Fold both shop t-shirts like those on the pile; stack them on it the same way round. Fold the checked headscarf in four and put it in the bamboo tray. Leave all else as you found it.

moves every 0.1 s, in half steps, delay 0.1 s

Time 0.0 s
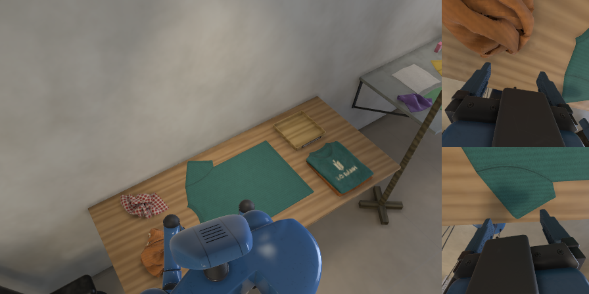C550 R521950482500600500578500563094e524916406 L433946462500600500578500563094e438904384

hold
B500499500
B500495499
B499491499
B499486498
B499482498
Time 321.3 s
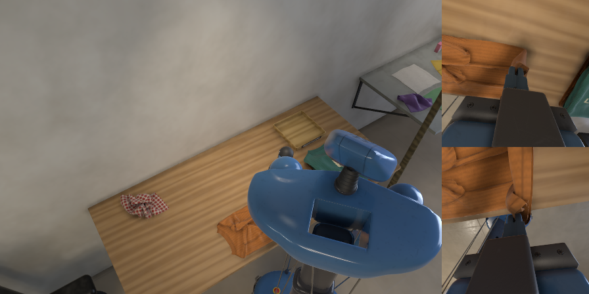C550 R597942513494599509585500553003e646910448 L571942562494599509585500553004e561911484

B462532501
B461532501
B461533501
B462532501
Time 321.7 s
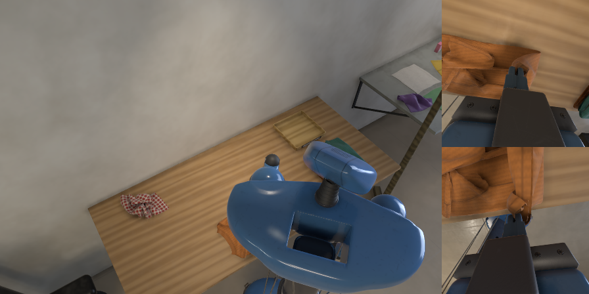C550 R577942501495599509585500553003e627910436 L552942549494599509585500553004e542911472

B464530501
R502500500 B465528501
B468526500
B473522500
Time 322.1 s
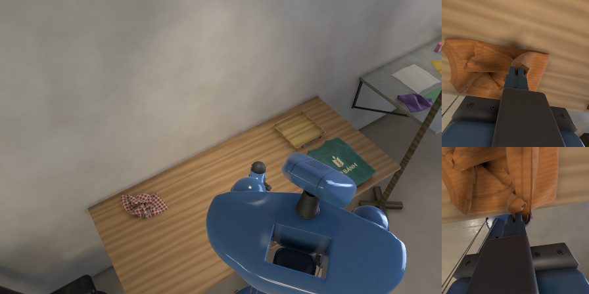C550 R560942490495599509585500553003e609910425 L534942538495599509585500553004e524911461

B477519501
B481516501
B486512500
B491507500
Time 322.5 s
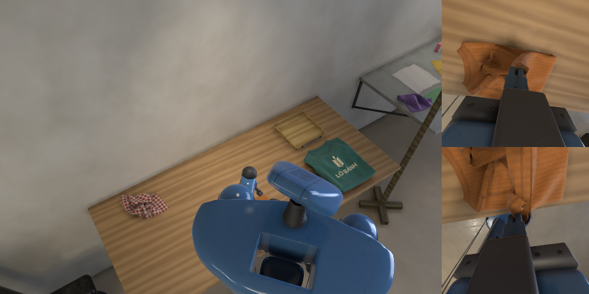C550 R549942483495599509585500553003e598910418 L523942532495599509584500554004e512911453

hold
hold
hold
hold
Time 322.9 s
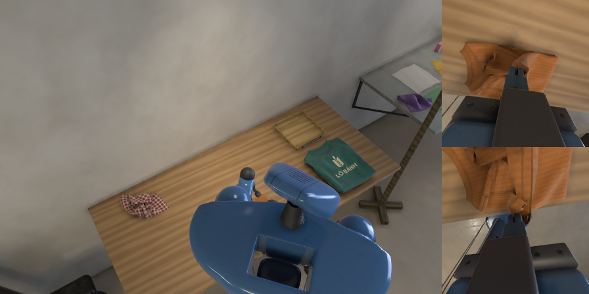C550 R548942482495599509585500553003e595910416 L521942531494599509584500554004e510911452

hold
hold
hold
hold
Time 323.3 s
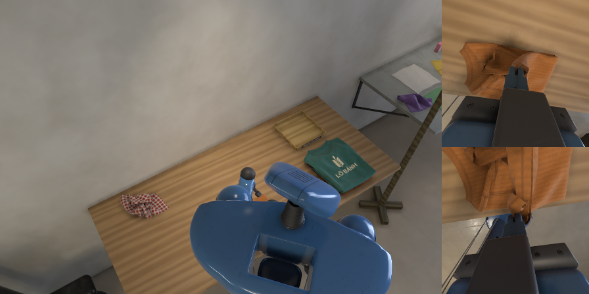C550 R548942482495599509585500553003e595910416 L521942531494599509584500554004e510911452

hold
hold
R502500500 L502500500 B500500501
R504500500500502500500 L506500501500502500500 B500500503
